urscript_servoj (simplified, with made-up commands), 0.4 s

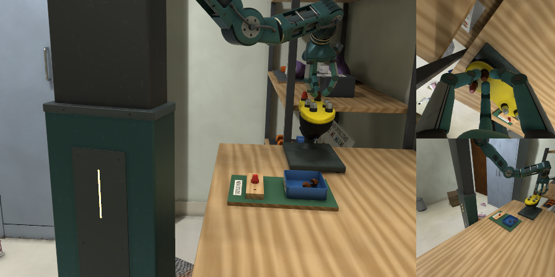R joints 50 38 68 38 -87 111, 485 -368 1014, 7 -7 -100, -92 -39 -4, 19, tips 0 -19 153, 15 9 153, -15 9 152. Torso joints 814. Base. Camera -880 -432 1207, 93 28 -25, 29 -96 1
servoj([0.8649, 0.6651, 1.1890, 0.6690, -1.5201, 1.9299])
rq_move(222)
set_thumb([0.000, -0.019, 0.153])
set_index([0.015, 0.009, 0.153])
set_middle([-0.015, 0.009, 0.152])
set_torso([0.814])
set_base([0.000, 0.000, 0.0000])

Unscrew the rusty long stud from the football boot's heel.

servoj([0.8331, 0.5670, 1.3611, 0.4974, -1.3135, 2.3676])
set_thumb([0.000, -0.019, 0.152])
set_middle([-0.016, 0.009, 0.152])
set_base([0.000, 0.000, 0.0003])
